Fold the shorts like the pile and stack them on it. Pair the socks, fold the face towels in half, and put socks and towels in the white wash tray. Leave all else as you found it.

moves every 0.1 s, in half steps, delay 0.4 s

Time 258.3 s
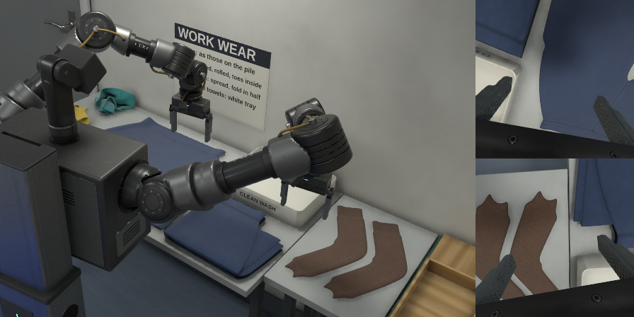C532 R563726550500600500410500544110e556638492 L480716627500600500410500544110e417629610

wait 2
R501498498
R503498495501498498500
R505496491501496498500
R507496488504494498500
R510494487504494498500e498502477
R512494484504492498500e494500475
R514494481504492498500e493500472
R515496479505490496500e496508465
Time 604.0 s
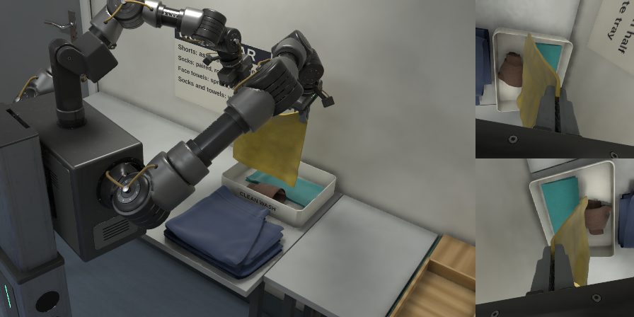C532 R566690613509593535444534425003e533626529 L522691645531593519556466575003e437619630

R526534500 L523536500
R516524501500500500500 L516524501500500500500
hold
R500500500
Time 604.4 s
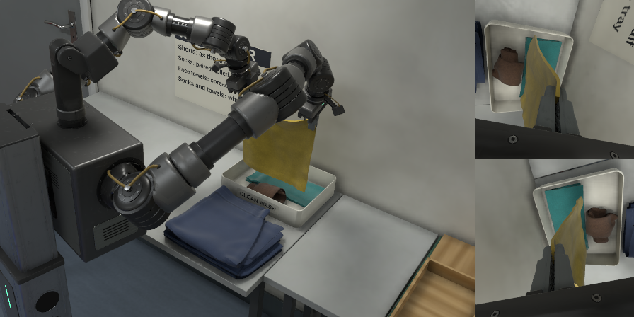C532 R574698612509593536444534424003e536631530 L529698645531593520555465576003e443625629

hold
R498498499500500500500 L498498499
hold
hold
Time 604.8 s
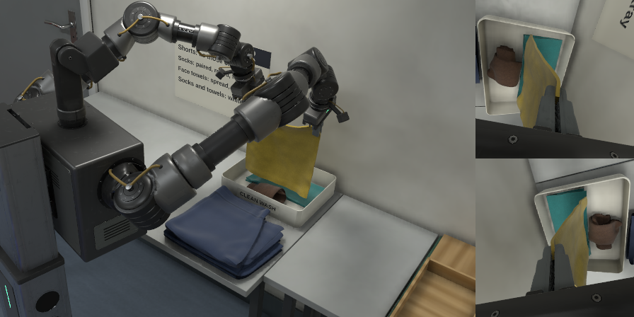C532 R575700612509593536445534424003e537633531 L530700645531593520555466576003e445627628

R499500502
hold
hold
hold
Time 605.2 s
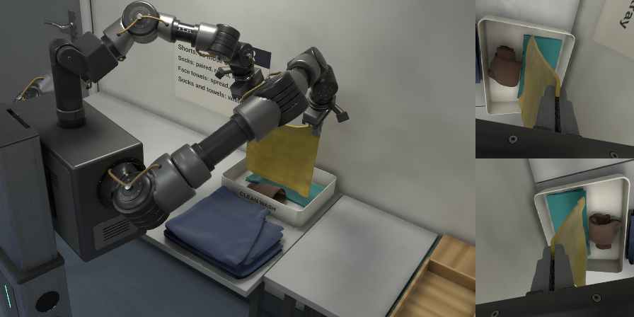C532 R575700612509593536445534424003e537633531 L530700645531593520555466576003e445627628

hold
hold
hold
hold
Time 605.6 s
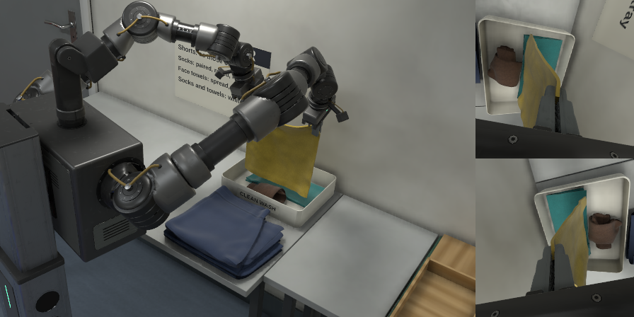C532 R575700613509593536445534424003e537633531 L530700645531593520555466576003e445627628

hold
hold
hold
hold
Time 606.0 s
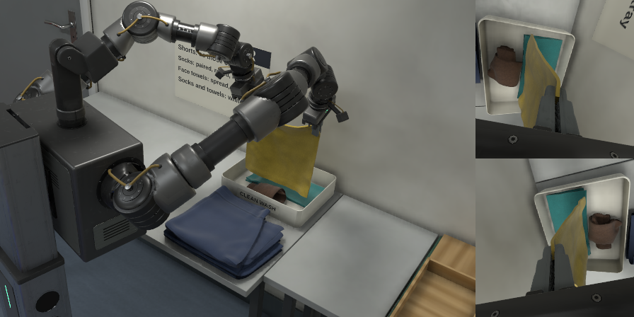C532 R575700613509593536445534424003e537633531 L530700645531593520555466576003e445627628

hold
hold
hold
R500504500 L497504501504498505500
R498508499 L496510502507496511500e525518475
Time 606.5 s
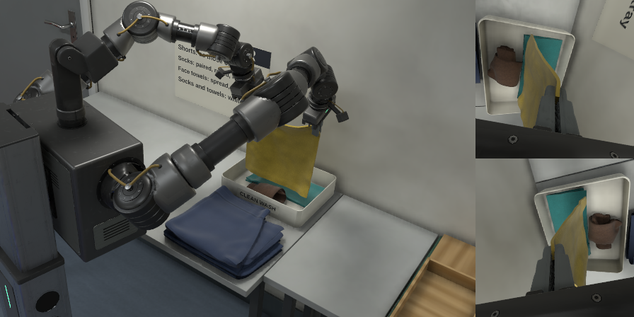C532 R575700613509593536445534424003e537633531 L530700645531593520555466576003e445627628

R499510497 L497512501510494513500e535526465
R500510496 L497514501512494515500e537528462
R501510498 L497512501512494515500
R498508499 L494510501510494513500
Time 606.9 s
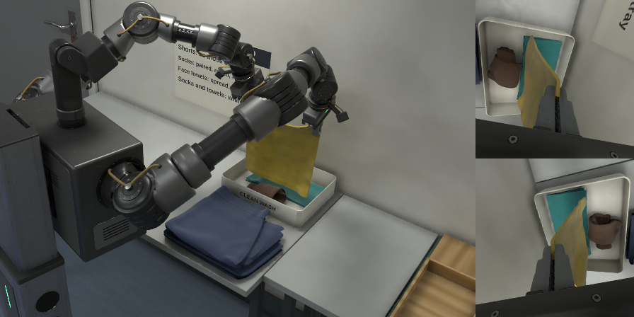C532 R575701613509593536445534424003e537634531 L530701646527594523555466576003e447628626

L497506501506496509500
L497502501504498505500
hold
hold
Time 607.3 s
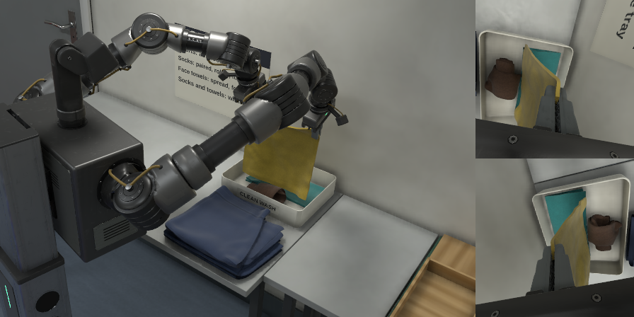C532 R575703612509593536445534424003e538635531 L529703646518594529555466576003e454633619

hold
R501500498
hold
L498498503
hold
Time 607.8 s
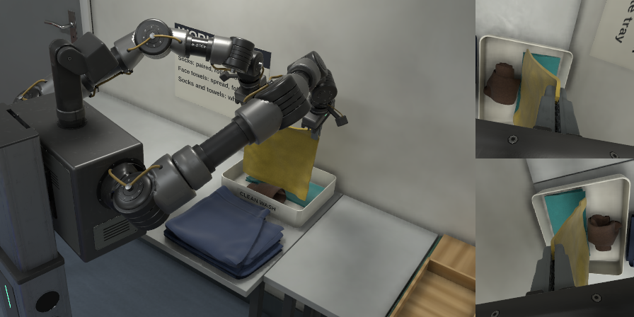C532 R575703612509593536445534424003e538635531 L529704646516594531555466576003e455634616

hold
hold
L498500499
hold
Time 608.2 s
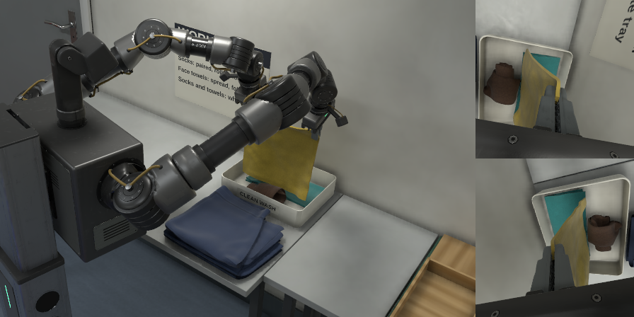C532 R575703612508593536445534424003e538635530 L529703646516594531555466576003e455634617

hold
hold
hold
hold
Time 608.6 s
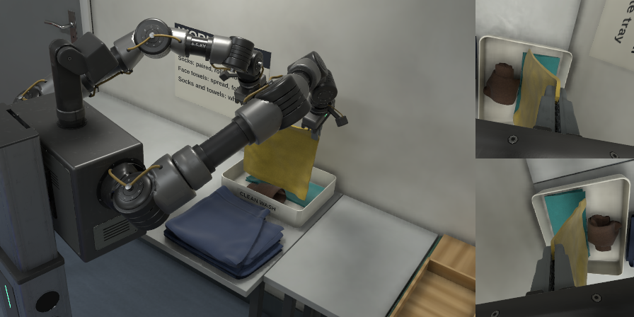C532 R575703612508593536445534424003e538635530 L529704646516594531555466576003e455634617

hold
hold
R501506494498502496500 L500508496496502495500
R503514488494502494500 L502514489493504489500
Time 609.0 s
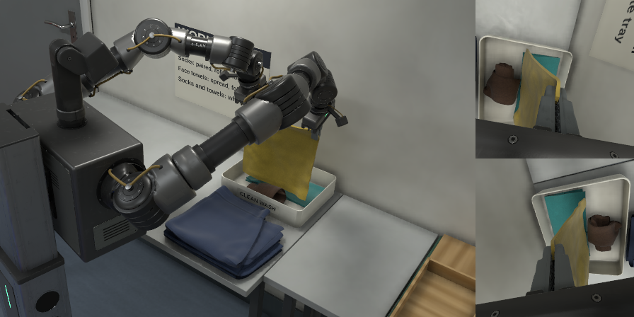C532 R575703612508593536445534424003e538635530 L529704646516594531555466576003e455634617

R503518488494504491500 L503516488491506488500
R502518492495504492500 L504514490491506488500
R504514498 L503512495493506489500
R503514502502500501500 L504512500496504491500
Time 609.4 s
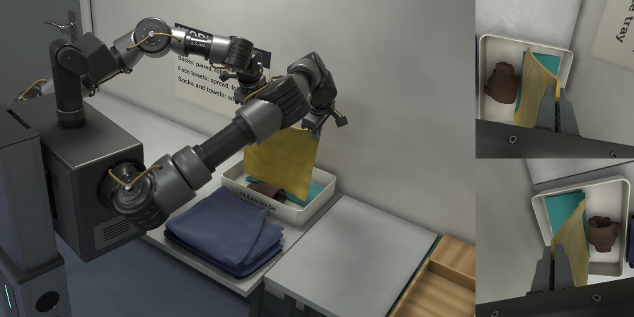C532 R576705611511593534445534424003e538635530 L529705644520594528555465576003e453633620

R505512508503498502500 L506512506499502494500
R505512510505498503500 L507512507499502494500
R509512512506498501500 L510512511
R511510516 L512510515500502496500
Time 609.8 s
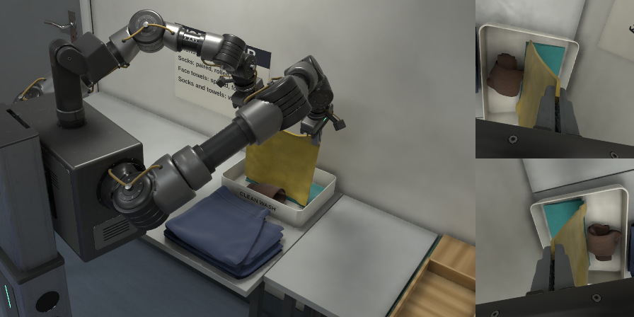C532 R576707610514594533445535424003e539636530 L530707644527593524555465576003e449633628

R513508520504500500500 L515510521502502497500
R516510524504500500500 L519510523501502494500
R517512527507500500500 L519512526501502494500
R518514528 L519514526501502494500
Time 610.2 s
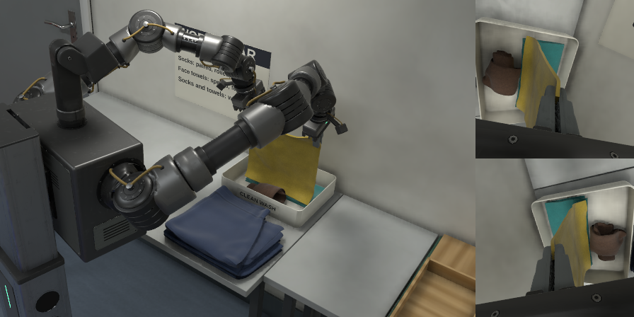C532 R578710613512593536446536424003e540639531 L532710646530593523555463575003e449635630

R518518528506500499500 L519516526503500495500
R521522527504500498500 L519520526505500496500
R520526529505500496500e501542529 L521526527505500496500e516540505
R520530529505500496500 L521532527505500496500
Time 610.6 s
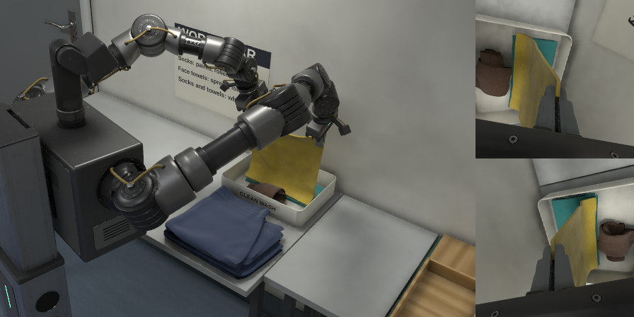C532 R581712618511591539446539425003e540643535 L536712651533591523554461575003e450639632

R519534526505500496500 L518534528505500496500
R517534522505500496500 L518532525
R515534518505500496500 L513534520505500496500e515540507
R513534517507500497500 L512534515505500496500
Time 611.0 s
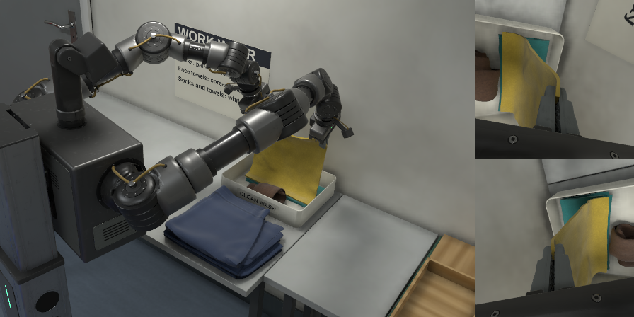C532 R585717623513590541447541426003e540650541 L540717656536590525553458574003e453646633

R511538516 L509538515507500497500
R509538515505502496500 L509538515505500496500
R507538511505502496500 L508540510505500496500
R506536506505500496500 L505536508505500496500
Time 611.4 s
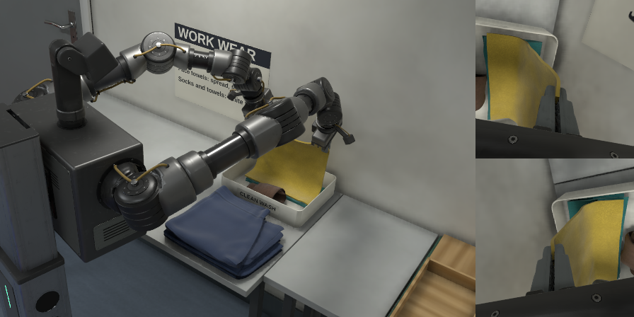C532 R588724627515589544448545427003e539657545 L543724660537589528552455573003e455653634

R502536501504500498500 L502536501
R497536498 L498534499504500498500
R494536494503500499500 L494536494
R494534491 L492534490
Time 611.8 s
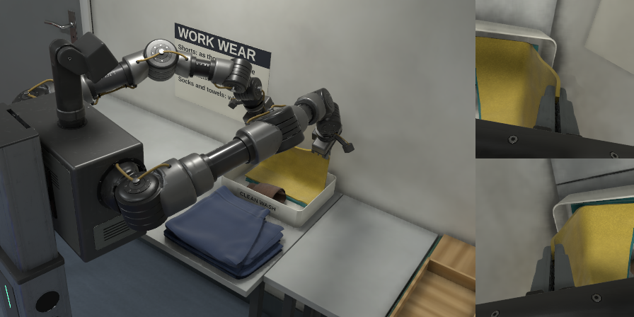C532 R590733630517587547449548429003e540663546 L544733663539587531551452571003e456659635

R491534488503500499500 L491534488501500498500
R490534487 L492534486
R491532485501500498500 L491534485
R487534483 L487534483
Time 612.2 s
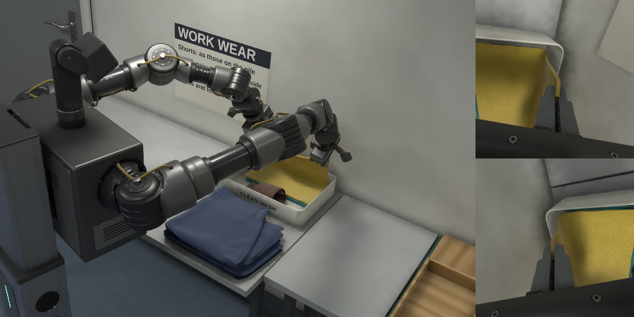C532 R589740628517586548449549429003e543666543 L543740661540586532551451570003e456662637

R487534480 L484534481
R485532479 L484534481
R490520487 L490520487e495516511
R494508494
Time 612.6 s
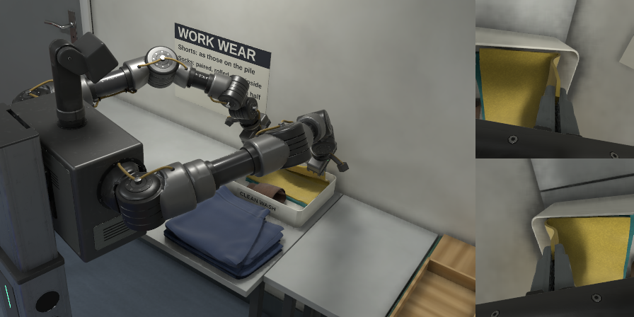C532 R587746626518586548449550430003e546669539 L542746659540586532551450570003e456665638

L498500499
hold
hold
hold
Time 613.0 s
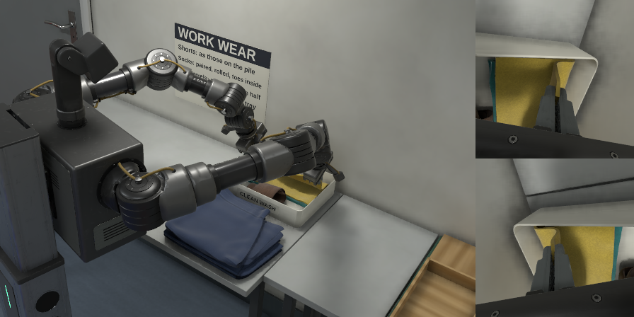C532 R585750623518586548449550430003e548670535 L539750656540586532551450570003e455668641

hold
hold
R499500502
hold
hold
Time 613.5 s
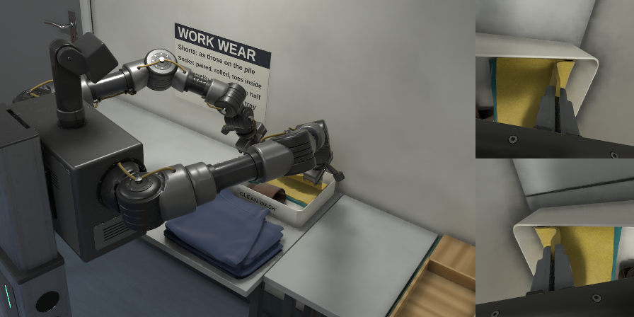C532 R585750623518586548449550430003e548670535 L539750656540586532551450570003e455668641

hold
R496504495503500499500 L497504498503500499500
R489512491504500498500 L490510496504500498500
R487516487504500498500 L485516493
R486518489504500498500 L486516492502500497500
R487518487 L487518490504500498500
R487520487503500499500e508504484 L488518488
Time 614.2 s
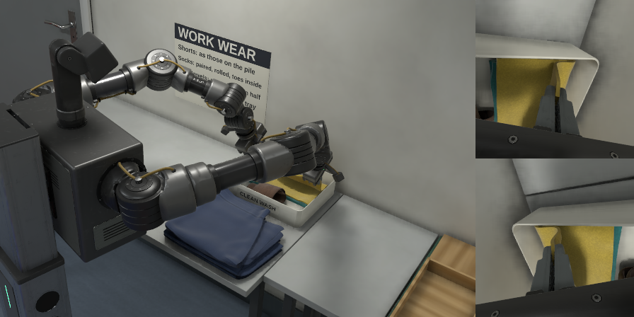C532 R583752622518585549450551430003e549671533 L538752656541585533550449570003e454668641

R488520485 L490520487
R489522484501500498500 L490520487
R487524483 L488524485
R488522485 L488524485
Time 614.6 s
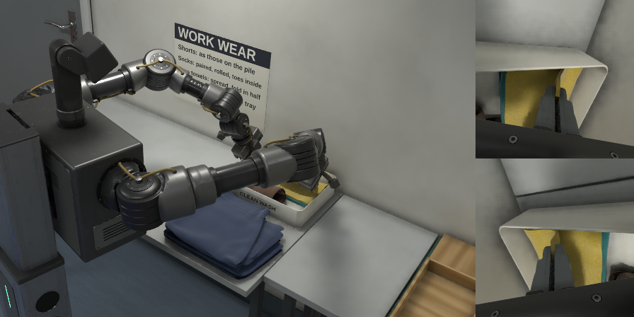C532 R581755620519584550450552431003e551672530 L536755654542584534550447569003e453669643

R492514490 L491516488
hold
hold
hold
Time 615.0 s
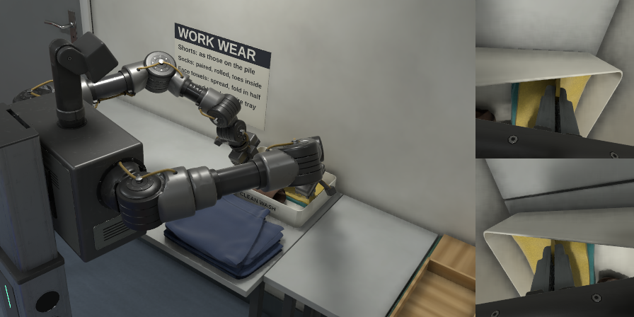C532 R579760616519584551450553431003e552674527 L534760650542584534550447569003e453671643

R500500500500500500513 L499500502500500500513
hold
hold
hold
hold
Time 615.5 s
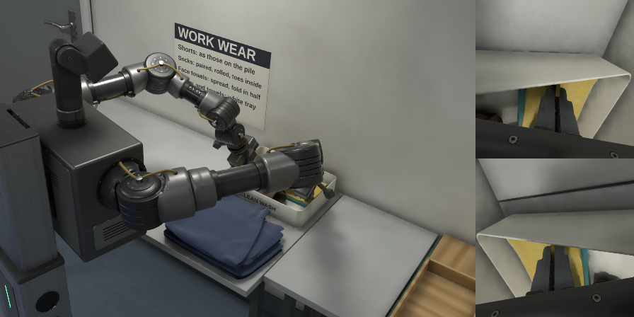C532 R579760616519584550450553431006e552674526 L533760650542584534550447569003e453672643

hold
R494496494 L495496492
R490492487 L490490487
R487482483 L487482483
R487476480500500500503 L487478483501500498503
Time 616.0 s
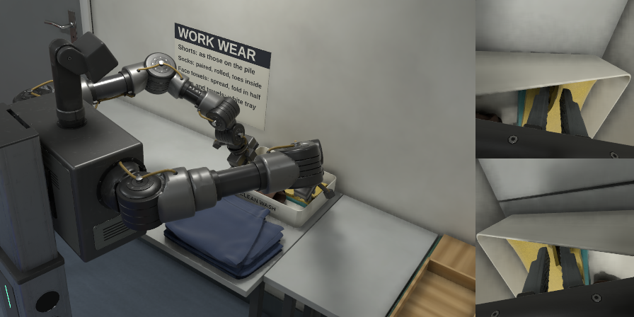C532 R579761616519584551450553431016e552674526 L533760650542584534550447569016e453672643

R485472482 L488474481
R485470482500500500508 L487470480500500500508
R487460480 L485460479e495462497
R485450479500500500506e502458473 L483450478500500500506e493454496
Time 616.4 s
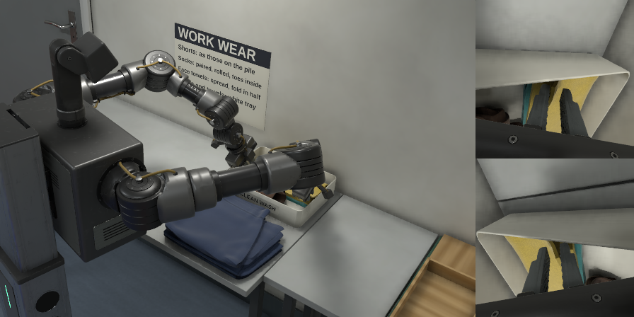C532 R576757613519584551450553431019e553672523 L531757647542584535549447569016e452669644

R485440479 L485438479
R487434483497500501505 L487434483499500502505
R488434488492500505500 L490434489493500507500
R494434491486500508505 L493436493488498512505
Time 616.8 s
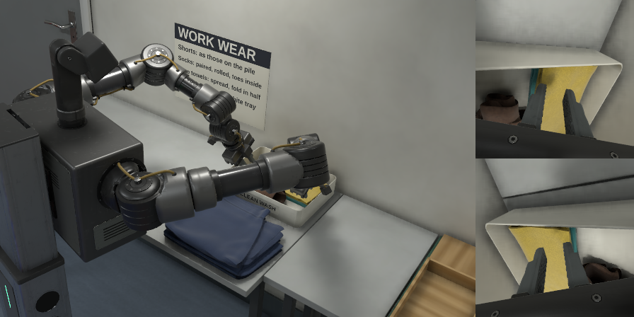C532 R574750609520584551450553432030e554666517 L529750643542584535549447569030e451663644

R496436495482500510500 L496436495486498515500
R496434495482502510505 L494436494486498515505
R496432495482502510500 L496432495486498515500
R496436495483502508500e469446535 L496436495485498512500
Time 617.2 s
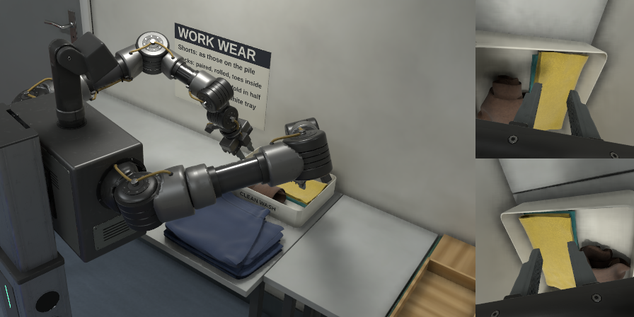C532 R572736606517587546449547429040e553657515 L526736640538587530551453571040e449654644

R498458496487502506500e476464528 L498458496490500508500
R498484499 L498484499
R500500500
hold
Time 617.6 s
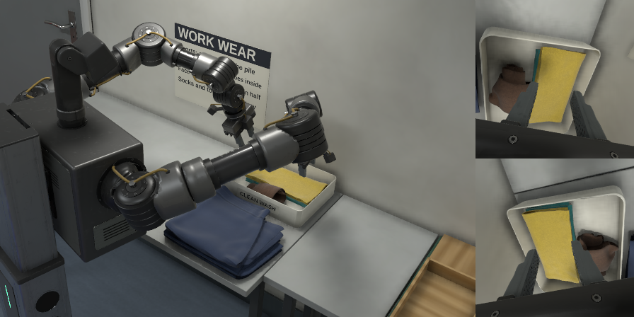C532 R571724605512592536445537425045e548647521 L526724639530592523554463576045e448647641

L500500500
hold
B500500501
B500500508
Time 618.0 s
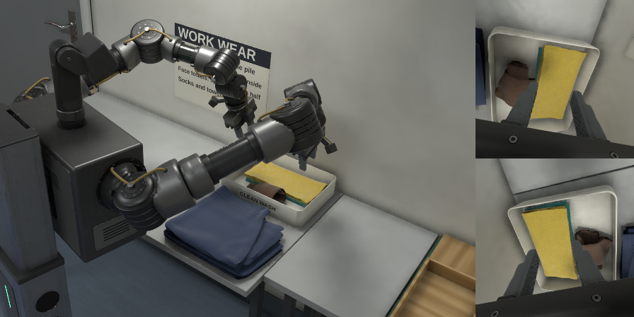C532 R571722605511594533444534424045e547645523 L526722639529593521555466576045e448646640

B500500522
R498500503 L499500502 B500500539
R496498507500498500500 L495500504 B500500553
L494500506 B500500564
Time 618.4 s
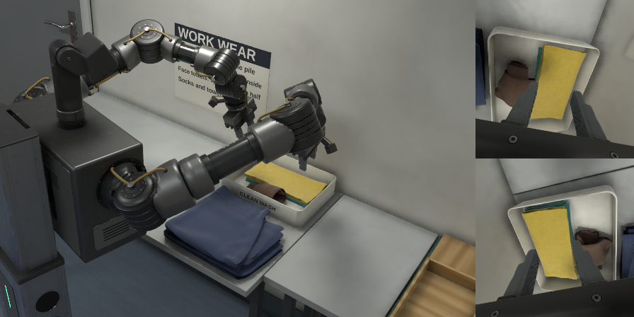C532 R570722606511594534445534424045e547645524 L525722640529593522555465576045e447646641

R496500502 B500500572
R497500501 B500500575
B500500574
L498498499 B500500571
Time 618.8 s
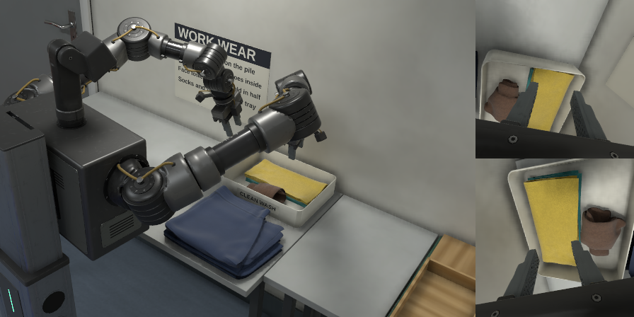C532 R558722628506593535456534417045e546645543 L508722655525593526544465583045e431646645

B500500562
B500500551
R502500497 B500500537
R505500496 L504500498 B500500521
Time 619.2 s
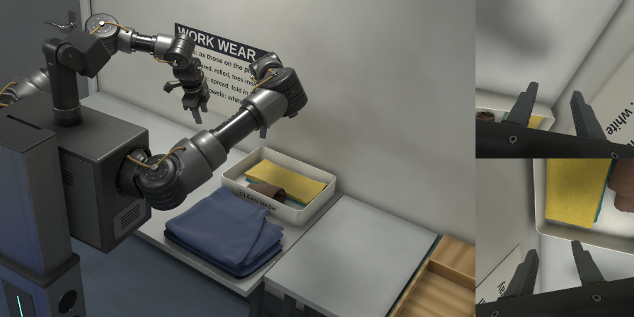C532 R533722658498594535475534409045e540645572 L479722674520593530525465590045e406646648

L504500498e505494496
R505500496 L507500497
hold
R501500498
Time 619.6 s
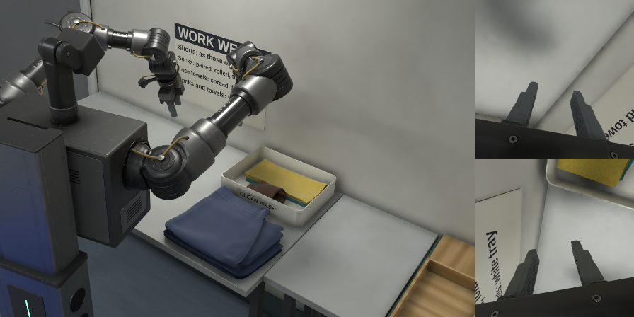C532 R518722671495594535486534407045e534645587 L462722681516593532514465593045e392645647

hold
hold
hold
hold
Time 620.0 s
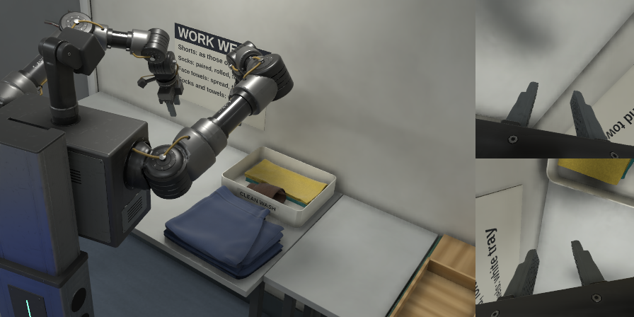C532 R519723671494593535485534407045e534645586 L463722681516593532515465593045e393645646

R484496492504502509500 L458500507499490497500
R468494487505506519500 L418502515499482494500
R457494483506508525500 L389502521500476493500
R455492486507506528500 L390504519500476493500
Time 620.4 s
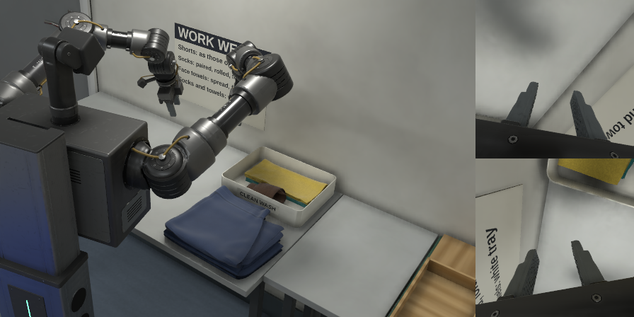C532 R519723671494593535485534407045e534645586 L463722681516593532515465593045e393645646

R458492484507506528500 L391504517500476493500e398494524
R461492483507506528500 L395506515499476494500
R458494484508508526500 L394506512499476494500
R458492484508508526500 L392508511499476494500
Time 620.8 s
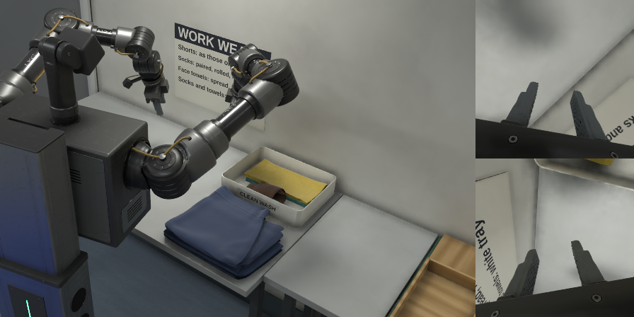C532 R511721668483590539477535409045e541648582 L444723684515593535500465594045e376645653

R458492484505506526500 L390508510499478494500
R458490484507506528503 L393508509499478494500
R458492484507506528500 L394508508500476493500e403506494
R461492483508506526500 L395510506500476493500
